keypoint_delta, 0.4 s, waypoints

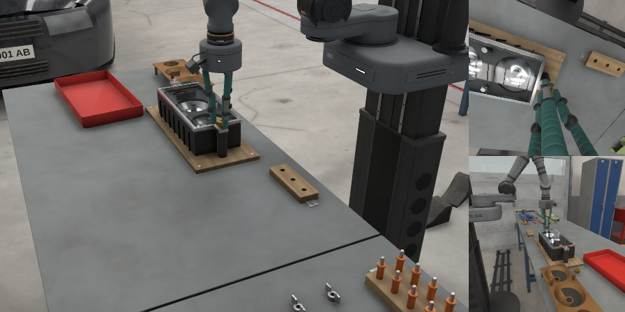R -34 550 1199, 0 100 0, 100 0 -7, 25. Base. Camera 667, 0 48 88, 100 0 0

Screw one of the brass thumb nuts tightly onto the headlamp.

R499501500523500526478500475 B500500500
